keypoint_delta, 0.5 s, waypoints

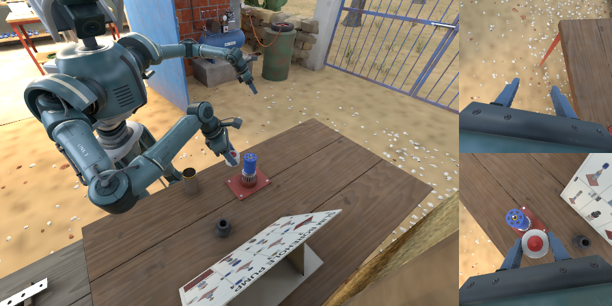R 9 514 526, 46 89 2, 7 -1 -100, 49. L 125 529 1073, 49 86 11, 23 -1 -97, 64. Base. Camera 725, 0 69 73, 100 1 0

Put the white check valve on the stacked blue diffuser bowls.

R531508543495499498502500518 L500500500 B500500501
